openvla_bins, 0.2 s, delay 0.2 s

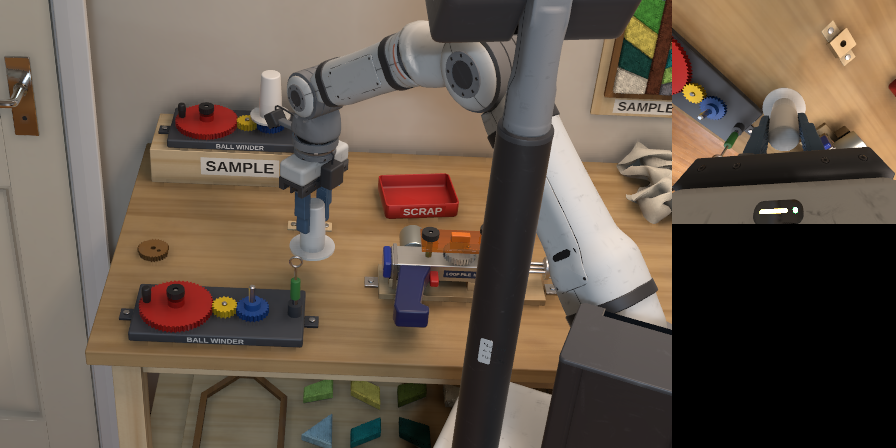R -36 -9 1747, -4 82 57, 62 -43 66, 37. Camera 1111, 4 -82 -57

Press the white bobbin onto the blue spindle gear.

107 129 105 128 128 128 62
